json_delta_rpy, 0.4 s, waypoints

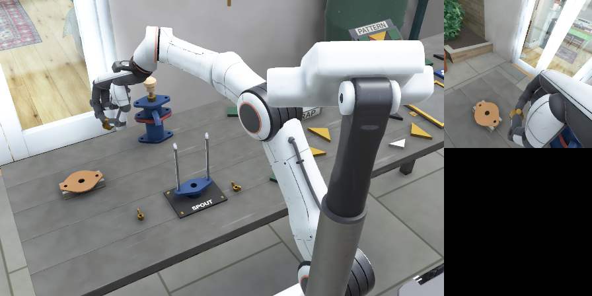R 761 240 185, -16 30 -94, 93 37 -4, 2, tips 24 48 154, 26 78 157, 9 64 89, -14 61 79, -31 59 72. Base. Camera -330 465 944, 69 -37 -62, -48 -88 0

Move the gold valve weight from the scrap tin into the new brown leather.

{"arm": {"position": {"x": 3.0, "y": 86.3, "z": -103.4}, "rotation": {"roll": 0.3, "pitch": -0.1, "yaw": 8.5}, "grip": 0.00, "thumb": {"thumb_x": 0.3, "thumb_y": 6.2, "thumb_z": -2.2}, "index": {"index_x": 1.1, "index_y": -6.1, "index_z": -3.1}, "middle": {"middle_x": 0.0, "middle_y": 0.0, "middle_z": -0.1}, "ring": {"ring_x": -0.2, "ring_y": 0.4, "ring_z": -0.4}, "little": {"little_x": 0.6, "little_y": -0.1, "little_z": 0.0}}, "base": {"forward": 0.2, "left": 0.0, "turn_left": 0.0}}
